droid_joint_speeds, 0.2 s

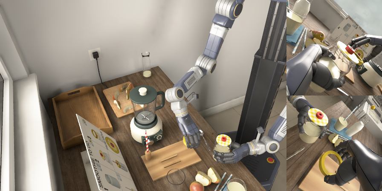R joints 14 29 -15 60 42 -75 -74, 536 -142 108, 0 -1 -100, 39 92 0, 66, tips 15 7 125, 22 88 125, 4 87 125, -12 82 121, -27 83 109. L joints 9 12 -32 32 149 -49 -72, 475 -25 63, 13 -98 -16, -99 -12 -7, 56, tips 19 -11 124, 20 -83 124, 4 -82 125, -13 -85 122, -28 -91 109. Torso joints 718. Base. Camera 1275 222 1067, -58 -50 -64, -60 80 -7

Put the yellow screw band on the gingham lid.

[-0.16, 0.31, -0.17, 0.09, 0.23, -0.72, -0.40, 0.46, 0.000, 0.000, 0.000, 0.000, 0.000, 0.000, 0.000, 0.000, 0.000, 0.000, 0.000, 0.000, 0.000, 0.000, 0.000, 0.00, 0.00, 0.00, 0.00, 0.00, 0.00, 0.00, 0.56, 0.000, 0.000, 0.000, 0.000, 0.000, 0.000, 0.000, 0.000, 0.000, 0.000, 0.000, 0.000, 0.000, 0.000, 0.000, 0.000, 0.000, 0.000, 0.00]
